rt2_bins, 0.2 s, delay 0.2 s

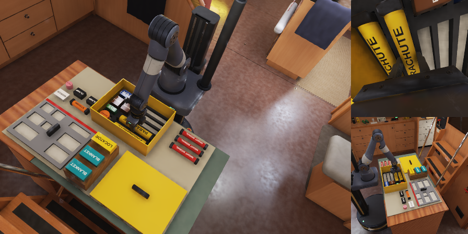R 382 -7 48, -1 0 -100, -100 1 1, 38. Base. Camera 985 354 1191, -56 -16 -81, -52 83 19

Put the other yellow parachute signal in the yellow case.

0 128 128 128 126 129 128 133 128 128 128
